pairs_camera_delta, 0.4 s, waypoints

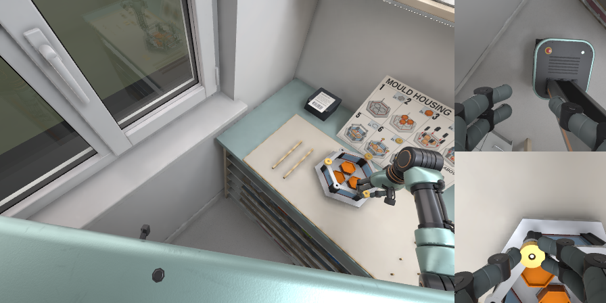R 492 147 757, 0 51 86, -96 -24 14, 17, tips 0 -18 145, 12 16 146, -12 18 146. L -225 330 641, 0 52 86, 99 13 -8, 38, tips 0 28 146, 12 -27 147, -12 -27 147. Base. Camera 826, 0 -52 -86

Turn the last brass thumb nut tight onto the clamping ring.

R: position x=-1 y=+1 z=+0 rotation rx=+0.0 ry=+26.8 rz=+44.7 grip=-15 thumb thumb_x=+0 thumb_y=+6 thumb_z=-2 index index_x=+0 index_y=-4 index_z=-2 middle middle_x=+0 middle_y=-7 middle_z=-2 | L: position x=+0 y=+0 z=+0 thumb thumb_x=+0 thumb_y=+0 thumb_z=+0 index index_x=+0 index_y=+0 index_z=+0 middle middle_x=+0 middle_y=+0 middle_z=+0 | base forward=+0 left=+0 turn_left=+0.0
